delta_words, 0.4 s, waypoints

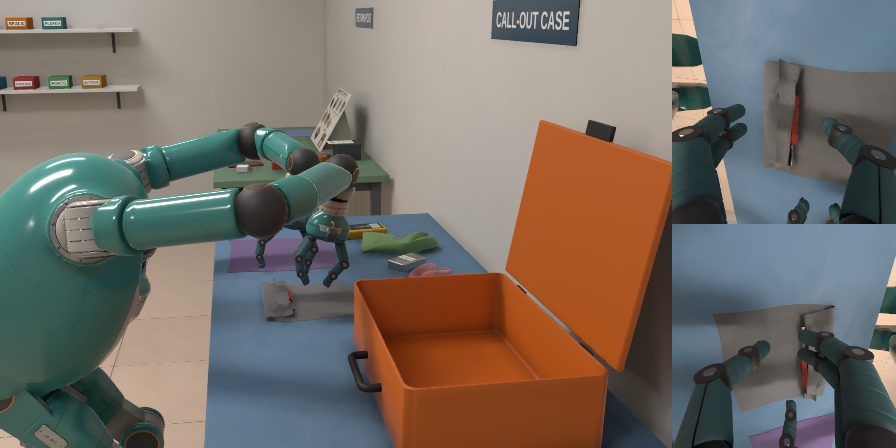R -45 537 1487, -23 97 -3, -96 -23 -14, 30, tips 0 -24 145, 12 23 146, -12 23 147. L -123 545 1606, -22 98 -4, 96 22 15, 84, tips 0 51 146, 12 -50 147, -12 -50 146. Base. Camera 1419, 0 27 96, 100 1 0

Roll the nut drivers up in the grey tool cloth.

R right 51 up 8 near 6 tipaway 2 tipright 13 open 1t500500500i500500500m500500500 L left 7 up 3 near 36 tipaway 2 tipright 13 open 1t500500500i500500500m500500500
